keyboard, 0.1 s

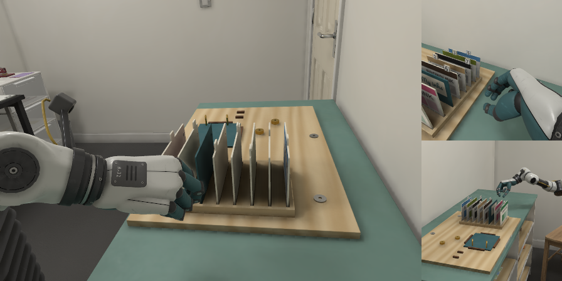R -72 268 378, 24 82 52, 97 -24 -7, 12, tips 15 33 125, 24 60 126, 6 60 126, -10 40 66, -22 39 59. Base. Camera 404, -4 43 90, 100 9 0

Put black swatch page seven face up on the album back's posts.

> f2 x1
